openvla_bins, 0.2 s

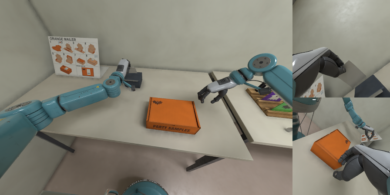R 313 17 497, 0 68 73, -99 -10 10, 34, tips 15 22 124, 21 71 126, 4 72 125. L -109 -183 602, 11 -20 97, -7 97 21, 0, tips 15 -45 123, 20 -54 125, 3 -54 125. Base. Head 5 47. Camera 501, 0 -68 -73

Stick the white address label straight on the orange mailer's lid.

128 128 128 128 128 128 91 128 128 128 128 128 128 128 128 128 128 128 128 128 128 128 0 128 128 128 128 128 128 128 128 128 114 123 134 128 128
